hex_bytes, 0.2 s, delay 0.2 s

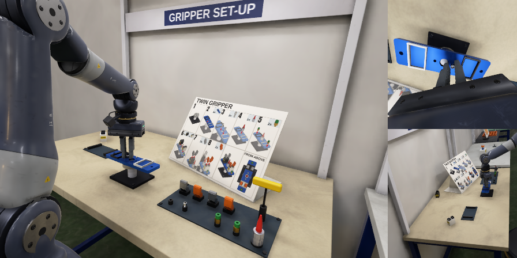R -216 288 692, 0 100 0, -100 0 2, 13. Base. Camera 373, 1 26 97, 100 -5 0

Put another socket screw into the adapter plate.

82E7C3753805805700C77800800800
